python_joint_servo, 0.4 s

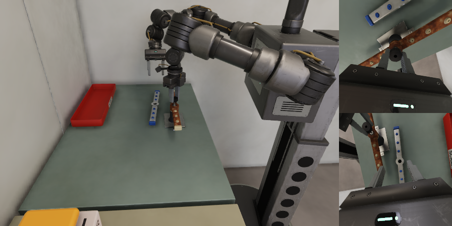R joints 106 36 -103 82 -69 36 -138, 582 -217 1043, -9 48 -87, 98 19 0, 61. L joints 107 -10 -105 87 -72 18 154, 468 -65 976, 0 0 -100, -56 -83 0, 30. Torso joints 730. Base. Camera 383 857 1442, 10 -85 -51, -99 -12 1
right.servo_j([1.847, 0.634, -1.797, 1.428, -1.208, 0.634, -2.414])
right.gripper.move(0.061)
left.servo_j([1.871, -0.173, -1.838, 1.524, -1.262, 0.313, 2.687])
left.gripper.move(0.030)
torso.move(0.730)
base.move(0.000, 0.000, 0.000)

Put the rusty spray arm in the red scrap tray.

right.servo_j([1.768, 0.632, -1.673, 1.727, -1.128, 0.449, -2.100])
left.servo_j([2.028, -0.029, -1.827, 1.773, -1.197, 0.281, 2.734])
left.gripper.move(0.000)
